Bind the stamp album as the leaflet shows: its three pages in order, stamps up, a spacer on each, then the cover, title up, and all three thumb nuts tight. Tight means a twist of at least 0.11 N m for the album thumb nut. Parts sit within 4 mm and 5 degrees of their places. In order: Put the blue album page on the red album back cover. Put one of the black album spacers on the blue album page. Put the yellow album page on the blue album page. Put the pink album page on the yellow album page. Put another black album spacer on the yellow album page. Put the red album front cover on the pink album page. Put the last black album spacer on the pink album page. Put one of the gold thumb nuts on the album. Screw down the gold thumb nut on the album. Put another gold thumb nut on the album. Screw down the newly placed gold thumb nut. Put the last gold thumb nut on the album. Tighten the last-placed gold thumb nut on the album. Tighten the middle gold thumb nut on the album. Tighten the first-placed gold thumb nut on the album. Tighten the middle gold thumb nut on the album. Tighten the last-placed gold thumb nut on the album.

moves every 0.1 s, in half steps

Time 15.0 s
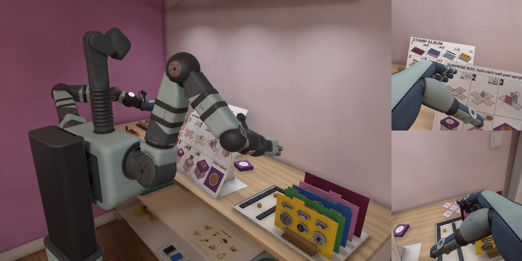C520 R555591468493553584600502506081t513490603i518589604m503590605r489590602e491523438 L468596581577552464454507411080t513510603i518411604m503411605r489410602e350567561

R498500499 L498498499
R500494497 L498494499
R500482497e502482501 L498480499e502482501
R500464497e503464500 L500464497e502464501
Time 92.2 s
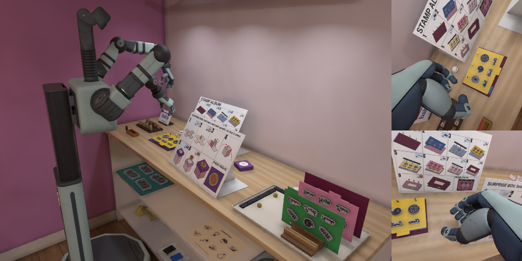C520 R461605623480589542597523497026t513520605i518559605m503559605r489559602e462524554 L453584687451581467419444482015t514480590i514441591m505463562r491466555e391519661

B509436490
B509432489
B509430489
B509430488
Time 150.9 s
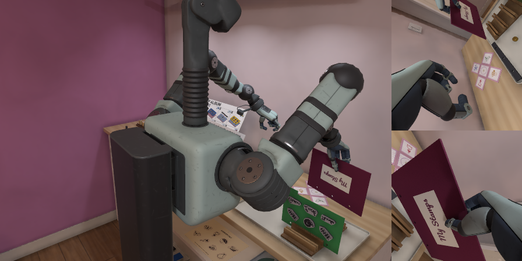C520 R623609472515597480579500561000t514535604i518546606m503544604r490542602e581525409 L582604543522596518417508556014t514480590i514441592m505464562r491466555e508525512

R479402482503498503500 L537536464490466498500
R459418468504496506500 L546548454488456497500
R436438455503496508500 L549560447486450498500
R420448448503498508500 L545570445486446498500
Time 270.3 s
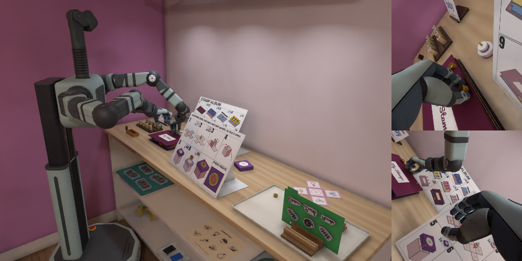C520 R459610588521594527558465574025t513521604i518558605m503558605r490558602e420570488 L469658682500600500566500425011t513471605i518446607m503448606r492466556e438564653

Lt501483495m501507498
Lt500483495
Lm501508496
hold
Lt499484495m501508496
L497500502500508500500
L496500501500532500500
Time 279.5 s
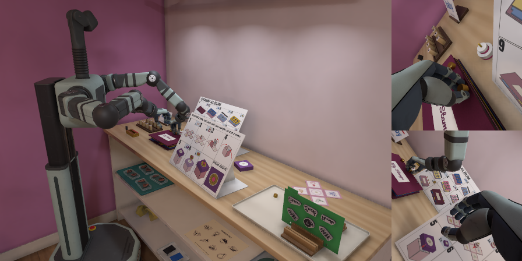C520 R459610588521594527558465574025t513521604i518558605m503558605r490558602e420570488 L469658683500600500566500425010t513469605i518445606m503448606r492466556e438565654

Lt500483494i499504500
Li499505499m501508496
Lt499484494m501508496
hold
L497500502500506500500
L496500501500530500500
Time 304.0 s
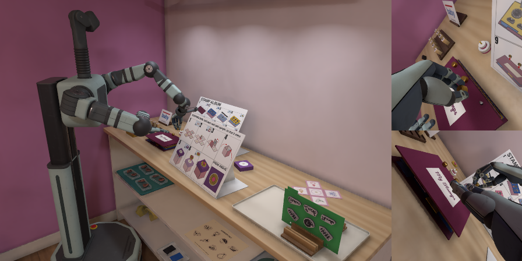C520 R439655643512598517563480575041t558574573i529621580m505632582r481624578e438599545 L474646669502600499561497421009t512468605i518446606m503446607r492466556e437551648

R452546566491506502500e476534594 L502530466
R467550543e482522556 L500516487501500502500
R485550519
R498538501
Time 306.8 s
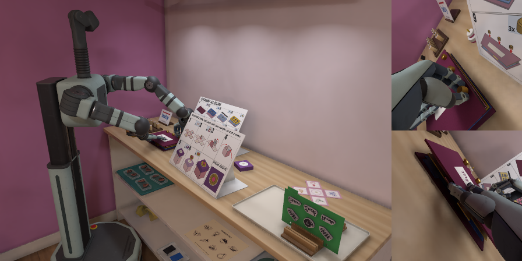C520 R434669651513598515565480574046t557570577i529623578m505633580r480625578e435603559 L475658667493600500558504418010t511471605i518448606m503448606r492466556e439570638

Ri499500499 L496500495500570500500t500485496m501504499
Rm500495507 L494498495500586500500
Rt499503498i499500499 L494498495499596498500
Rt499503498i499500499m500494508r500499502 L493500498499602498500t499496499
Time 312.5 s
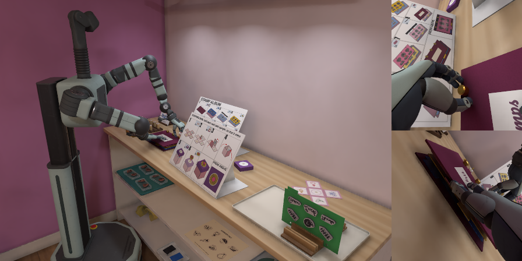C520 R434669651513598515564480574041t558573573i529623578m505632581r481624578e435603559 L474658667499600500404499526029t512481604i520440605m505440605r492466556e432544668

L500500497502422499500
Rr500500501 L500500497502424499500
Rm501488513 L500498497502424499500
L502498499500422500500
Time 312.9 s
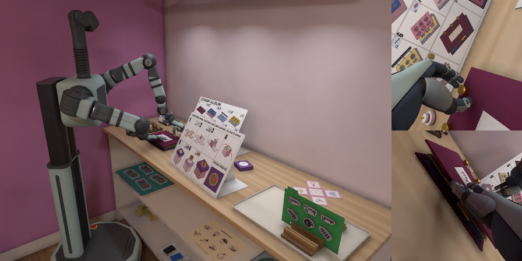C520 R434669651513598515564480574041t558574573i529623578m505632582r481625578e435603559 L474658667499600500404499471029t512481604i520440605m505440605r492466556e433542658

Ri500499501 L500500500500418500500
L500500500502414499500
L500500500502410499500
L500500500500404500500
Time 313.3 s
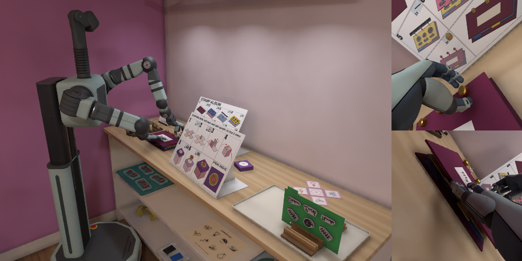C520 R434669651514598515564480574041t558574573i529622578m505632582r481624578e435603559 L474658667500600500438500422029t512481604i520440605m505440605r492466556e435546648

L500500500500400500500
Ri499499502m501488513 L500498500500400500500
Ri499498503 L497498500500404500500
L497500500500410500500
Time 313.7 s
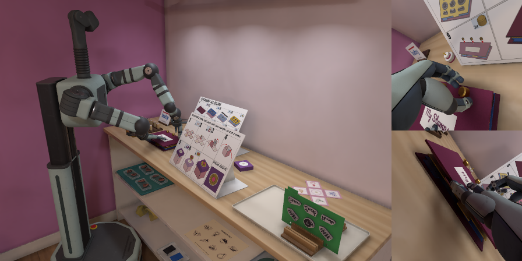C520 R434669651513598515564480574041t558574573i529622578m505632582r481624578e435603559 L475658667500600500505500400029t512481604i520440605m505440605r492466556e437554645

Ri500497503 L497500500501420502500
L497500500498434501500
Ri500497503 L497500500500460500500
Ri500497504
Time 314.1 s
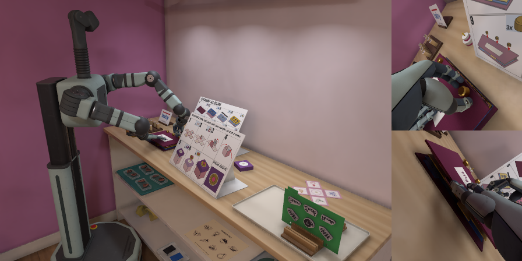C520 R434669651513598515564480574041t558574573i529622579m505632582r481624579e435603559 L475658667500600500550500413029t512481604i520440605m505440605r492466556e439564643

Ri499497505
Ri499496505
Rm501488512
L502498499
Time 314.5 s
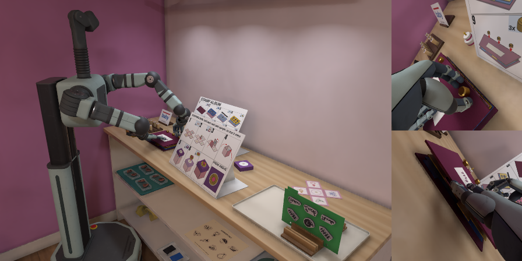C520 R434669651514598515564479574040t558574573i528621580m505632583r481624579e435603559 L475658667500600501550501414029t512481604i520440605m505440605r492466556e439564643

Ri500497504
hold
hold
hold
Ri500497503m502489511 Lt501495500i498505500m498505501
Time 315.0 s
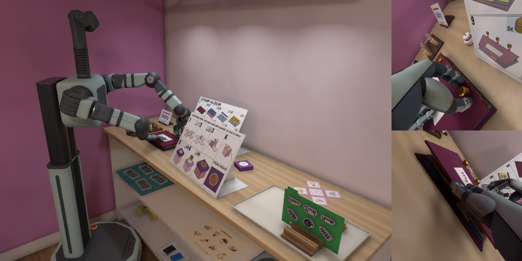C520 R434669651513598516564479574040t558574573i529622580m505631582r481624579e435603559 L475658667500600501550501413029t512481604i520440605m505440605r492466556e439564643

Lt501491501i498504501m498504501
Ri500498503 Li499504501m498504501
Lt501490500i500504500m499505500
Ri500498503m501490511 Lt501491499i500506500m500506500
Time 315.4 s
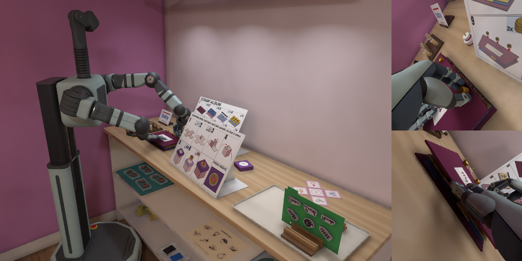C520 R434669651513598515564480574040t558574573i529622579m505631582r481624579e435603559 L475658667500600501550501413016t513473605i518445606m503445606r492466556e439564643

Ri500498502 Lt501485497i500506499m500506499
Lt501483495i499506499
Rt495504499m501490512 Lt500483495i499508498m501506498
Ri500500501 Lt500483495m501508497
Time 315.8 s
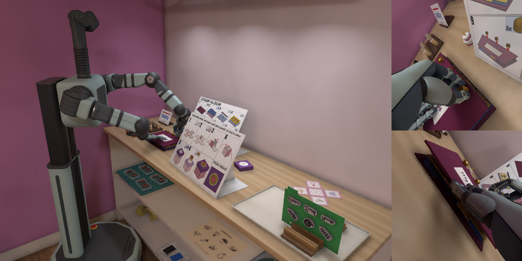C520 R434669651513598516564480574040t558574572i529621580m505632582r481624579e435603559 L475658666500600501550501413010t514470606i518447606m503448606r492466556e439564643

Ri500500499 Lt499483495
R500510497i500500501 Lt498483494m501508496
Rt496504499i500500501m501490511 Lt497484495m501508496
L498500501500504500500t497485495
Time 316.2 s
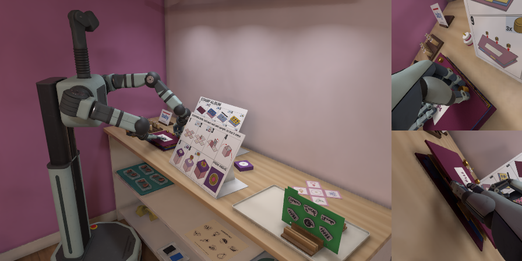C520 R434669651513598516564479574040t558574573i529622579m505631583r481624579e435603559 L475658667500600501550501413009t513470606i518448606m504449606r492466556e439564643

Rm501491510 L498500501500528500500
Rm501492508 L498500501500554500500
Ri500501499 L496500501500576500500
Ri500501498m500493507 L496500501500586500500
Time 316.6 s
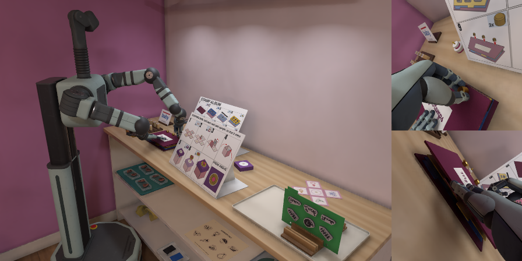C520 R434668651514598516564479574039t557574573i529621580m505631584r481624579e435603559 L475658666500600501518501402010t511471606i518449606m504449606r492466556e438557644

Rm500493507 L496500501498594501500
Rt496503499i500501498m500494506 L496500501501596502500
Ri500502497m500494505 L496500501500596500500
Ri500503496m501495504 L496500501500592500500
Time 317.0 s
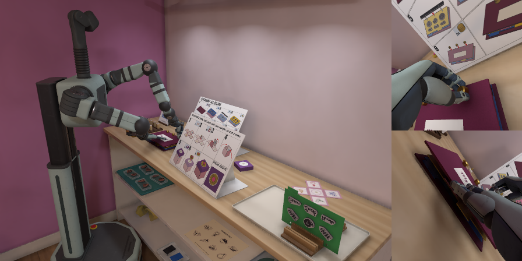C520 R434669651513598516564479574040t557574573i529622580m505632583r481624579e435603559 L475658666500600500452500413009t511471606i518448606m504449606r492466556e435547646

L497500502500584500500
Rm501494506 L497500502501578502500e491480532
Ri500500499 L497500502500572500500
Ri500499501m501494508 L497500502500568500500
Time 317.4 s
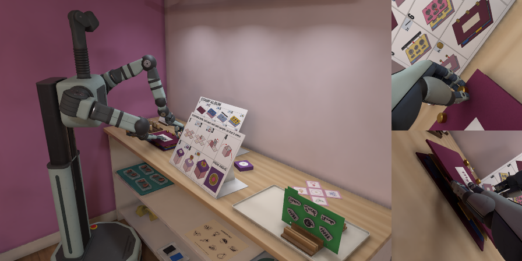C520 R434669651513598515564480574041t557574572i529624577m505632580r481625578e435604559 L474658666500600500412500453009t511471606i518448606m504449606r492466556e433542653

Rt497502499i500499501 L497500502500566500500
Rm501493509 L498502504500564500500
L500502503500564500500
L500500503501564502500
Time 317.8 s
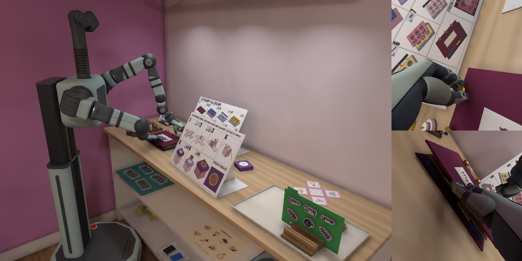C520 R434669651513598515564480574041t557574572i528623578m505632581r481624578e435604559 L474658666500600500400500497009t511471606i518448606m504449606r492466556e432542664

Ri501501499m500493509 L500500503501568502500
Rt497502500 L500502503498572501500
Ri501500499 L500500503498578501500
L500500503500584500500
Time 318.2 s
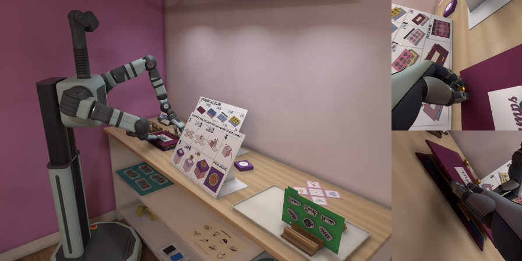C520 R434669651513598515564480574041t557574573i529623578m505633581r481624578e435604559 L474658667499600500411499546009t511471606i518448606m504449606r492466556e432546672

Ri500499500 L501500502500590500500
Ri500500499m501492509 L502500503500596500500
Ri500500498 L502500503500600500500
Ri500500497m501492509 L501500502500604500500
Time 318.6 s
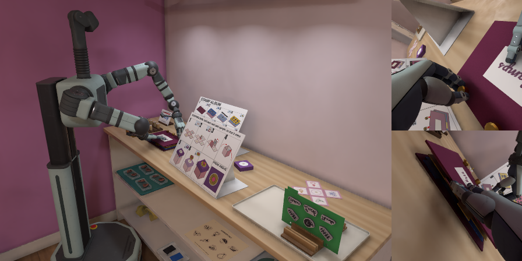C520 R434669651513598515564480574041t557574573i529622579m505632582r481624578e435604559 L474658667500600500459500591009t511471606i518448606m504449606r492466556e433555676

Rt497501499i501501497 L503500500500606500500
L503498498500606500500
Ri500501500 L502498499500600500500
Rt499501500i499500502 L501498502502594499500e492592513
